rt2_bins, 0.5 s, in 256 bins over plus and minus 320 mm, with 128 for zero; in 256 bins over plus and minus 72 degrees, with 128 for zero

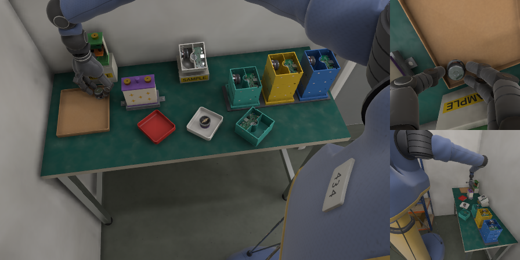R 869 -502 40, 0 -1 -100, 100 -6 0, 39, tips 0 -31 177, 15 31 178, -15 30 178. Base. Camera 286 126 980, 15 -50 -85, -96 -27 -1

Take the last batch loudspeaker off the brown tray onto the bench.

0 128 128 128 128 128 128 208 128 130 128 128 124 128 128 126 128 128 128 128
